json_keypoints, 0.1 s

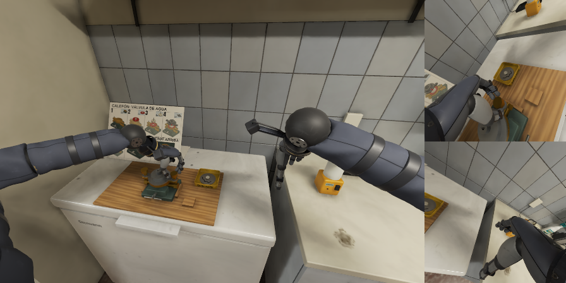R 561 5 222, 0 0 -100, 100 0 0, 96, tips 15 -12 123, 21 106 124, 4 106 125, -13 107 122, -28 104 102. L 523 372 117, 0 0 -100, -94 33 0, 29, tips 15 -25 124, 24 -69 126, 6 -69 125, -10 -41 62, -22 -40 56. Base. Camera 133 37 554, 78 34 -52, 40 -92 0
{"right": {"points": [560.6, 5.1, 341.7, 502.6, 5.1, 221.7, 618.6, 5.0, 221.6], "thumb": [14.9, -12.0, 123.1], "index": [21.1, 105.6, 124.2], "middle": [3.9, 106.3, 125.3], "ring": [-12.6, 106.7, 121.6], "little": [-28.2, 104.4, 102.2]}, "left": {"points": [523.8, 372.5, 237.1, 500.2, 380.1, 117.2, 546.3, 364.0, 117.0], "thumb": [14.9, -24.7, 124.2], "index": [23.7, -68.5, 125.6], "middle": [6.4, -68.7, 125.0], "ring": [-9.7, -41.3, 61.9], "little": [-21.5, -39.5, 56.1]}, "base": [0.0, 0.0, 0.000]}

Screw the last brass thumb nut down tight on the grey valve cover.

{"right": {"points": [560.5, 5.0, 342.0, 502.5, 5.0, 222.0, 618.5, 4.9, 222.0]}, "left": {"points": [524.3, 372.9, 236.8, 499.4, 371.8, 116.9, 548.1, 373.0, 116.7], "thumb": [14.4, -24.5, 124.2], "index": [23.7, -68.6, 125.6], "middle": [6.5, -68.9, 124.9], "ring": [-9.7, -41.3, 63.8], "little": [-21.5, -39.5, 58.1]}, "base": [-0.1, 0.0, 0.000]}
